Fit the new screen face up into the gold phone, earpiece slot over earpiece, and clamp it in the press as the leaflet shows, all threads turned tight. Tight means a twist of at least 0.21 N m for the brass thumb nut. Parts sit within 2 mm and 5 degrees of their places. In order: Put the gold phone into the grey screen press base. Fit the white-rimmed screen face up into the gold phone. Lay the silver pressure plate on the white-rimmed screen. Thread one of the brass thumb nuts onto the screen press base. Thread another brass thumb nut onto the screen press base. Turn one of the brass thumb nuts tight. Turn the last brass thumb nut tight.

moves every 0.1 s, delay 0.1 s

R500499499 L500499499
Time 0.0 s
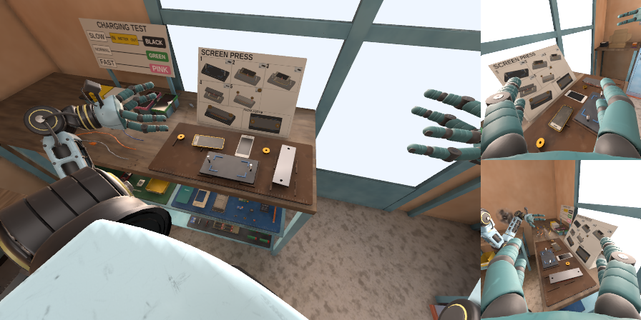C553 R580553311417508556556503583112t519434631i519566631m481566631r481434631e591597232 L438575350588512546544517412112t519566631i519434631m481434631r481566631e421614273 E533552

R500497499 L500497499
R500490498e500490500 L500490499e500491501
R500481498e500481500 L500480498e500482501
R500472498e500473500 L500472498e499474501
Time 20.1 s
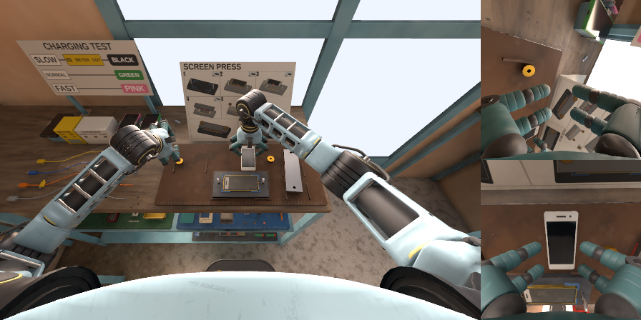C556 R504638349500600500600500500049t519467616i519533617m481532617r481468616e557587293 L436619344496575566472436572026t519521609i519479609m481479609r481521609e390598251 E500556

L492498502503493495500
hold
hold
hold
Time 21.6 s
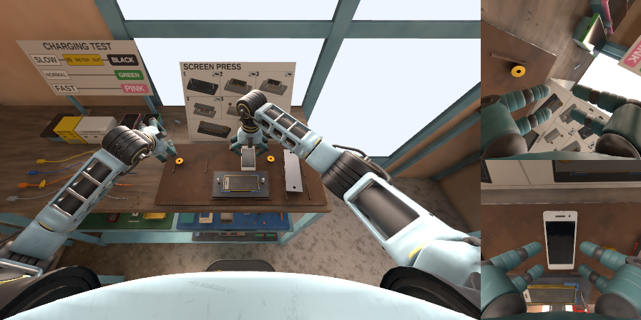C556 R504638349500600500600500500049t519467616i519533617m481532617r481468616e557587293 L430618347495572569451438561026t519521609i519479609m481479609r481521609e390599249 E500556

R501526499
R501525499
R501518499
R501510499
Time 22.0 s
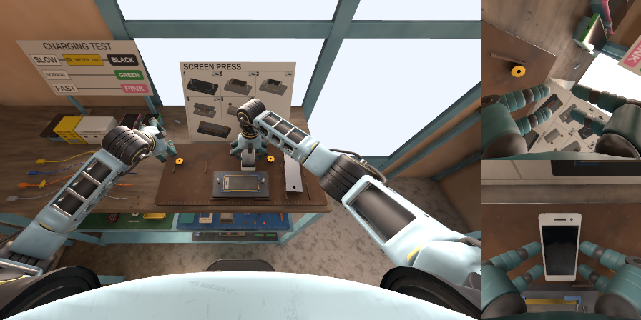C556 R504646349500600500600500501049t519467616i519533617m481532617r481468616e556588292 L430618347495572569451438561026t519521609i519479609m481479609r481521609e390599249 E500556

R501504499500500500500
R501502499t500505495i500495495m500495495r500505495
hold
R501503499t500505496r500505496
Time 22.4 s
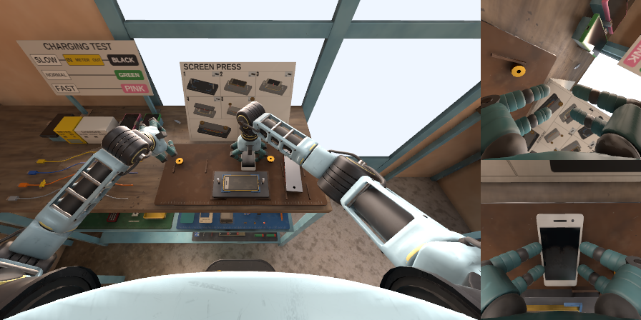C556 R504648349500600500600500501044t519470614i519530614m481530614r481470614e555589292 L430618347495572569451438561026t519521609i519479609m481479609r481521609e390599249 E500556

Rt500501500i500497497m500497497r500503497
R501502499t500501499i500498499m500498499r500502499
Rt500504498i500495498m500495498r500505498
Rt500506497i500492497m500492497r500509497
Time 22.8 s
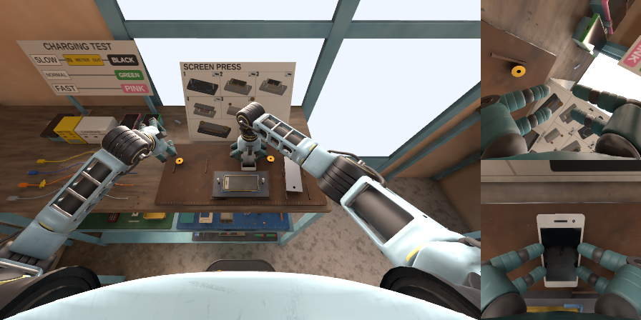C556 R504649349500600500600500501041t519472612i519529613m481528613r481472613e555589292 L430618347495572569451438561026t519521609i519479609m481479609r481521609e390599249 E500556

Ri500491497m500491497
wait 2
R501497499
R501490499
R501479499
R500468497500499500500
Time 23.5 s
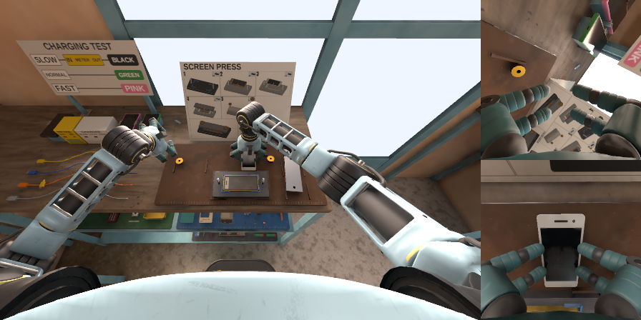C556 R504648349500600500600500501041t519472612i519529613m481529613r481472613e555589292 L430618347495572569451438561026t519521609i519479609m481479609r481521609e390599249 E500556

R499461490500492500500
R498460481500482500500e511496502
R496470471500465500500e515500499
R495483465500451500500e516502497
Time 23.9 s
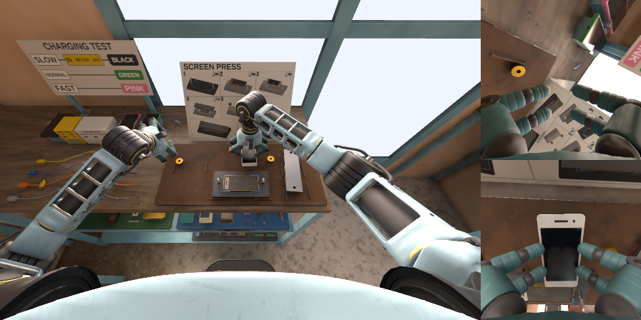C556 R504637347500600501600500509041t519472612i519529613m481529613r481472613e559587293 L430618347495572569451438561026t519521609i519479609m481479609r481521609e390599249 E500556

R494494462499441500500e516501497
R494498462499437500500e515500498
R494500462499435499500e514499499
R494501462499436499500e513498499
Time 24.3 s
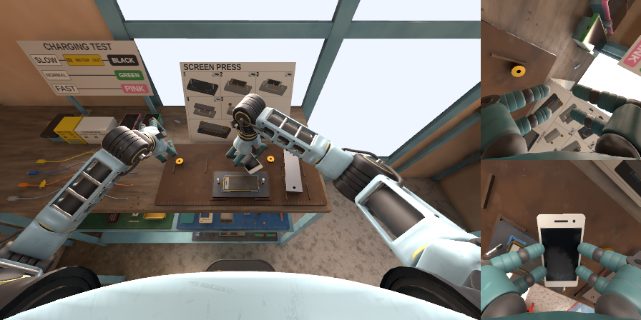C556 R502633335500600501577500564041t519472612i519529613m481529613r481472613e565588292 L430618347495572569451438561026t519521609i519479609m481479609r481521609e390599249 E500556

R494504461499439499500e511498499
R494508462498445500500e509500498
R496516471498462500500
R498521481499479500500
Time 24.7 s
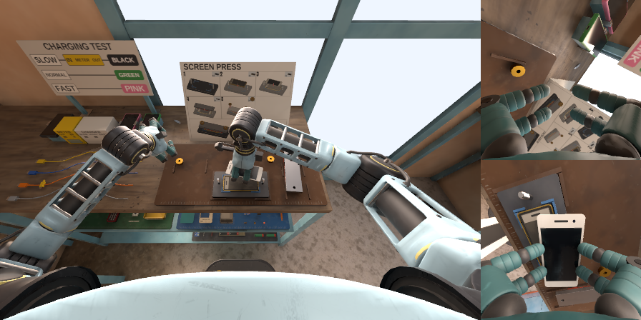C556 R500633325500600501525499597041t519472612i519529613m481529613r481472613e569587292 L430618347495572569451438561026t519521609i519479609m481479609r481521609e390599249 E500556

R500521491
R500516496
R501511498
R500507499
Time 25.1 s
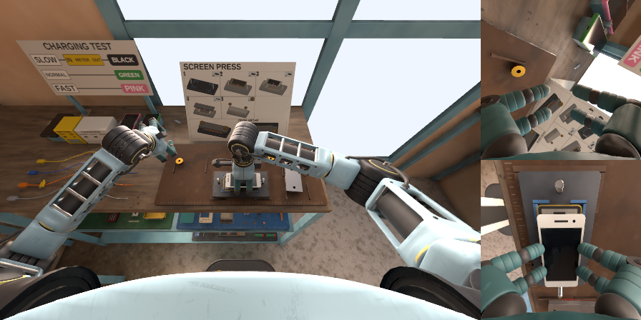C556 R499640319500600500499500600041t519472612i519529613m481529613r481472613e570589290 L430618347495572569451438561026t519521609i519479609m481479609r481521609e390599249 E500556

hold
R501501499
hold
hold
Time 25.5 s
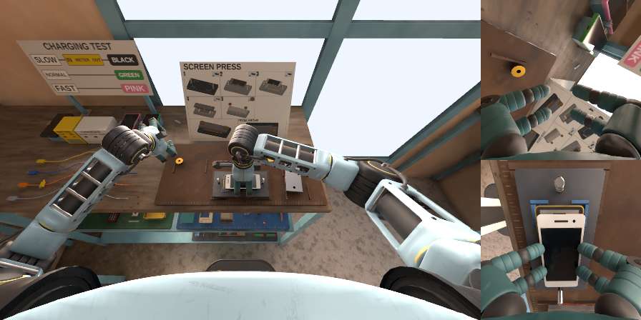C556 R498642319500600500499500600041t519472612i519529613m481529613r481472613e570589290 L430618347495572569451438561026t519521609i519479609m481479609r481521609e390599249 E500556

R500500499
R498501498
R496502498
R495502497
R496503498
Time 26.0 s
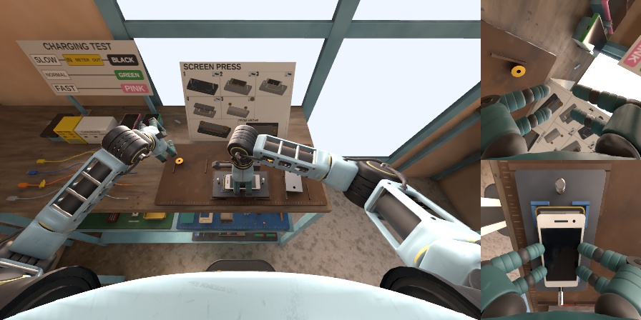C556 R498642318500600500499500600041t519472612i519529613m481529613r481472613e569590290 L430618347495572569451438561026t519521609i519479609m481479609r481521609e390599249 E500556

R497504498501500500500
R499504499
hold
R501503499
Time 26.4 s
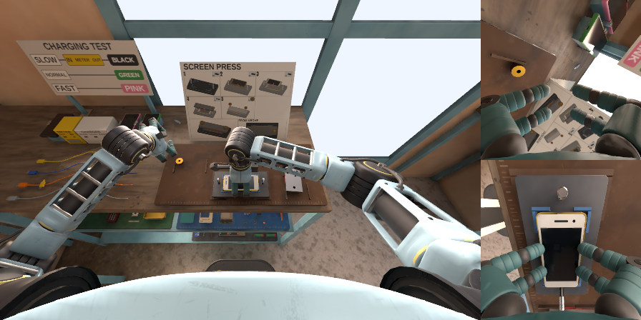C556 R497643318500600501499499600041t519472612i519529613m481529613r481472612e568590290 L430618347495572569451438561026t519521609i519479609m481479609r481521609e390599249 E500556

hold
R501500500
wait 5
R501499499t500503499i500495498m500494498r500505498
Rt500501500i500499500m500499500r500501500
R500498499t500498502i500503503m500503503r500497503
R500497499t500495504i500506505m500506505r500494505
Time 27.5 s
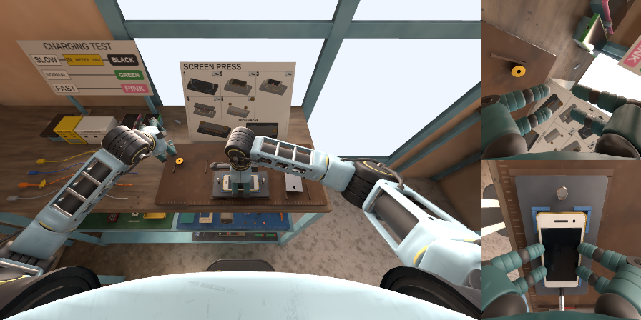C556 R497643318500600501499499600041t519472612i519529613m481529613r481472612e568590290 L430618347495572569451438561026t519521609i519479609m481479609r481521609e390599249 E500556

R500496499r500495504
R501496499t500496503i500504502m500503502
R501495499i500501500
R501494499m500500499r500499500
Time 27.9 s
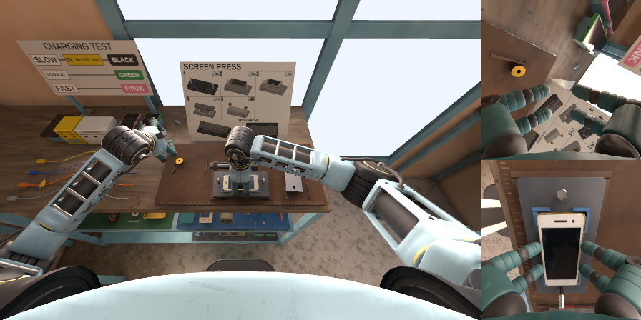C556 R496642318500600501499499600051t519467616i519534618m481534618r481467617e568590290 L430618347495572569451438561026t519521609i519479609m481479609r481521609e390599249 E500556

hold
hold
hold
hold
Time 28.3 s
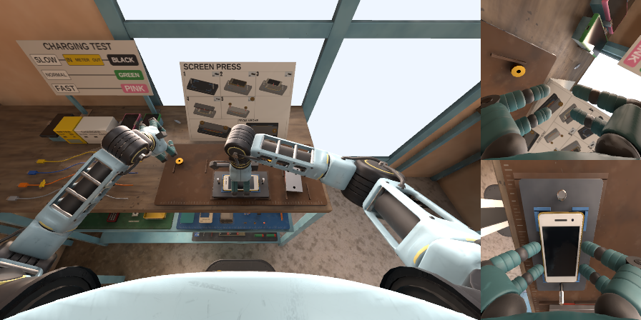C556 R496641318500600501499499600052t519466617i519534617m481534617r481467617e568589291 L430618347495572569451438561026t519521609i519479609m481479609r481521609e390599249 E500556

R501490499
R503479499500501500500t500495505i500505505m500505505r500494505
R515469500500510500500
R529468501500521500500
R545477501499537501500m500502502
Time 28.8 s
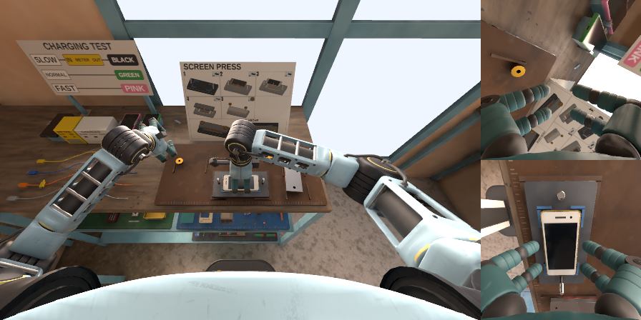C556 R497636318500600501501499600059t519462621i519537620m481537620r481463620e569587292 L430618347495572569451438561026t519521609i519479609m481479609r481521609e390599249 E500556

R554488501499550501500r500500501e544495486
R557496501498558501500
R555499502498562500500
R554500501497563500500
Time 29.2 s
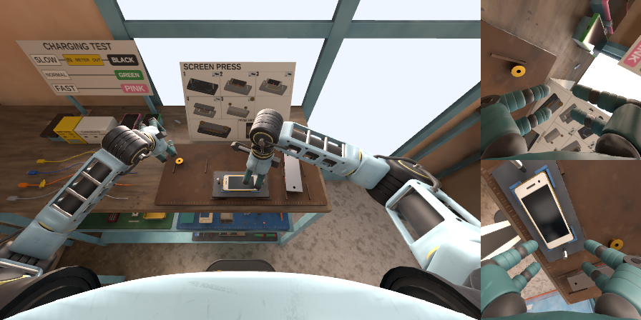C556 R513630319499600501549500587062t519461622i519539622m481539622r481461622e583586288 L430618347495572569451438561026t519521609i519479609m481479609r481521609e390599249 E500556

R554500501497563500500
R556501501497561499500
R556503502498557499500
R547510501498543499500
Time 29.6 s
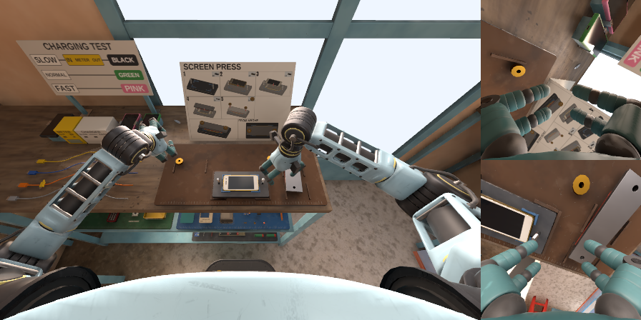C556 R531630320498600498595503532062t519461622i519539622m481539622r481461622e595586279 L430618347495572569451438561026t519521609i519479609m481479609r481521609e390599249 E500556

R534516500499527499500
R519518500499513499500
R508515500
R502511499
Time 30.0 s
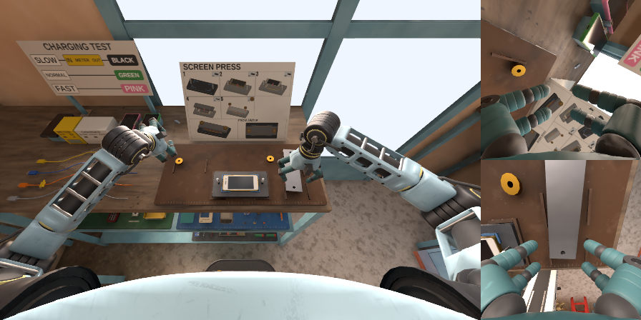C556 R544634320497600497600502493062t519461622i519539622m481539622r481461622e602585272 L430618347495572569451438561026t519521609i519479609m481479609r481521609e390599249 E500556

R500507499
hold
hold
hold
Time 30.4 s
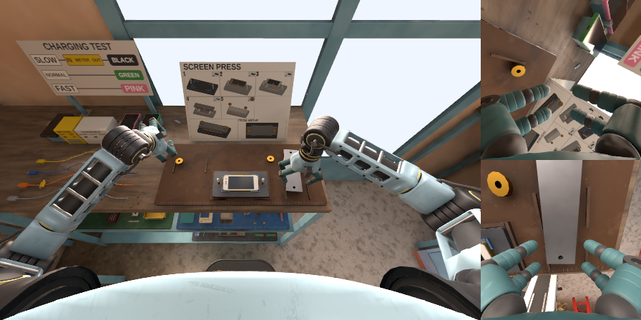C556 R544637320498600497600502491062t519461622i519539622m481539622r481461622e603586271 L430618347495572569451438561026t519521609i519479609m481479609r481521609e390599249 E500556

R500509499498499499500
R499518500496499498500
R499524499496499498500
R499523499497500499500
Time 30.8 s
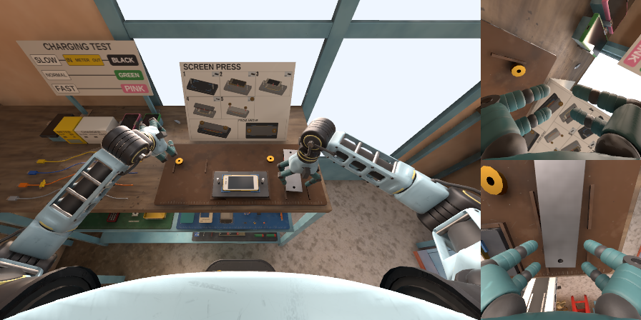C556 R544641321499600494600500492062t519461622i519539622m481539622r481461622e602587272 L430618347495572569451438561026t519521609i519479609m481479609r481521609e390599249 E500556

R500517498e495508497
R501510498
hold
R500502499
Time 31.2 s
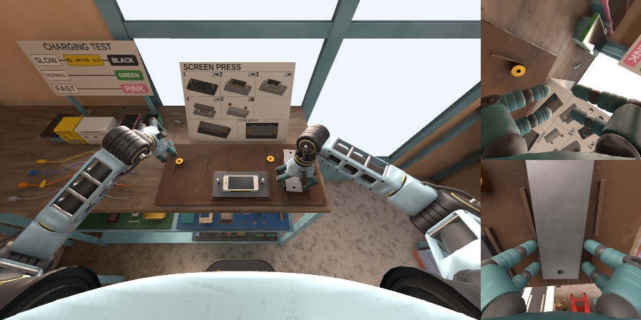C556 R544646320500600492600500492062t519461622i519539622m481539622r481461622e600589271 L430618347495572569451438561026t519521609i519479609m481479609r481521609e390599249 E500556

hold
R500502499
Rt500507494i500493494m500493494r500507494
hold
Rt500507494i500493494m500493494r500499500
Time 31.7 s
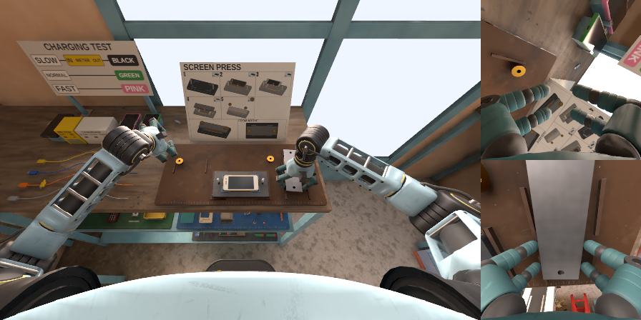C556 R544647321500600493600500492060t519463621i519539621m481538621r481462621e600590271 L430618347495572569451438561026t519521609i519479609m481479609r481521609e390599249 E500556

Rt500499500i500500501m500500501r500500501
Rt500506499i500491499m500491499r500510498
Rt500512497i500481495m500481495r500523492
Rt500518493i500474489m500474489r500529488
Rt500517494m500475490r500526490
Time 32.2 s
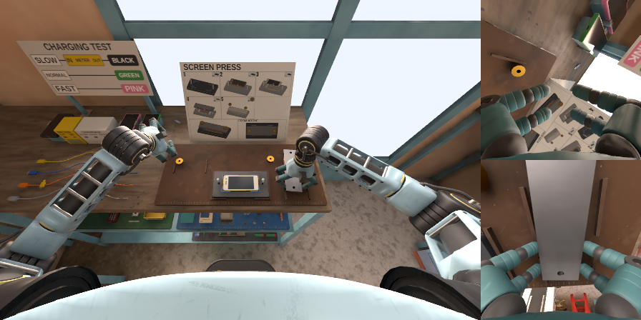C556 R544647320500600492600500492051t519467617i519534618m481533618r481466618e599590271 L430618347495572569451438561026t519521609i519479609m481479609r481521609e390599249 E500556

hold
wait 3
R501497499
R501493499
R500487499
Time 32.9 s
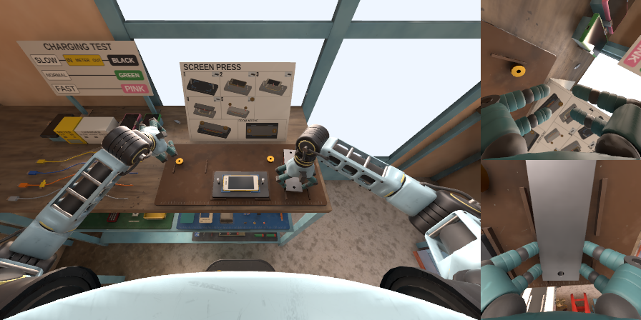C556 R544647320500600492600500492050t519467617i519533618m481533618r481467618e599590271 L430618347495572569451438561026t519521609i519479609m481479609r481521609e390599249 E500556

R500483499
R500483499
R500484499
R500488499
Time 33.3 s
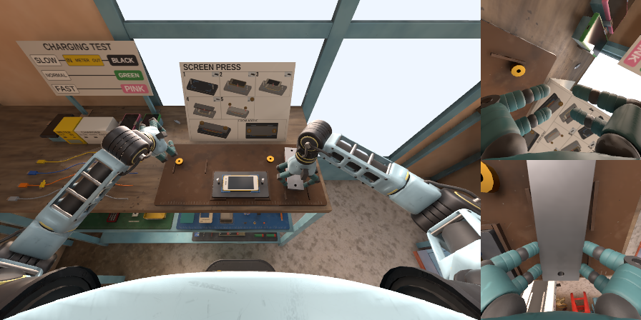C556 R544642320500600492600500492050t519467617i519533618m481533618r481467618e600588272 L430618347495572569451438561026t519521609i519479609m481479609r481521609e390599249 E500556

R500491499
hold
hold
hold
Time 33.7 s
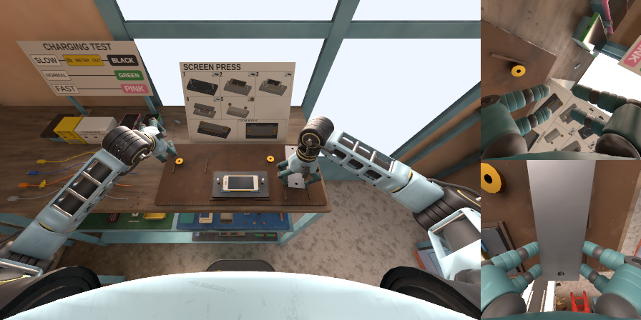C556 R544640320500600492600500492050t519467617i519533618m481533618r481467618e600588272 L430618347495572569451438561026t519521609i519479609m481479609r481521609e390599249 E500556

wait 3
R499499499
hold
R499499499501500500500
hold
hold
R500490499
R497481499501498500500
